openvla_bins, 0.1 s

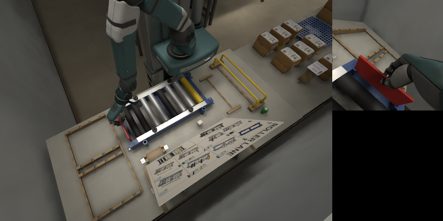R -236 61 844, 5 52 85, -81 52 -27, 2, tips 16 37 124, 21 55 125, 3 54 125. Base. Camera 902, -3 -44 -90

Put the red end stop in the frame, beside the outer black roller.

127 129 132 128 128 128 0 128 128 128 128 128 128 128 128 128 128 128 128
